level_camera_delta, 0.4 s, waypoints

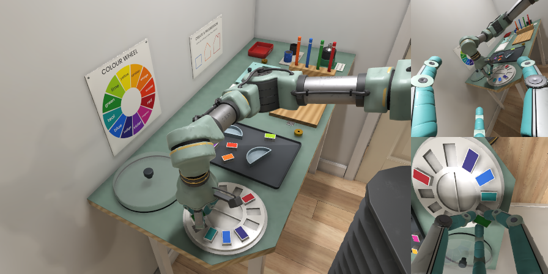R -44 598 411, 1 100 8, -86 5 -51, 19, tips 0 -16 145, 16 9 146, -17 9 146. L 50 409 121, -23 7 97, 97 4 23, 142, tips 0 82 147, 71 -41 147, -71 -41 147. Base. Camera 1460, -4 66 75, 100 6 0

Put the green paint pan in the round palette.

R500509498500500500485t500506497i490495495m510495495 L500500501500500500500 B499500500
